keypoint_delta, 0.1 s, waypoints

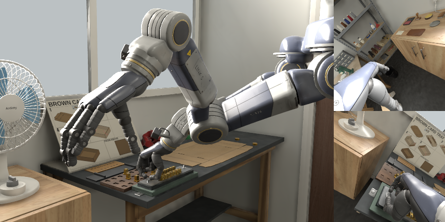R -57 372 1037, -9 99 -10, -78 -1 63, 5, tips 17 32 107, 18 59 108, 6 45 64, -10 42 57, -21 41 52. L -106 143 541, 0 100 0, 85 0 52, 96, tips 15 12 123, 21 -106 124, 4 -106 125, -13 -107 122, -28 -104 102. Base. Camera 406, 0 13 99, 100 -1 0

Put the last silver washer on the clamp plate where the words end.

R499492499497501505504501499t500504498i501496498m500500500r500500500l501499501 L501500500498500500498500501 B500500500
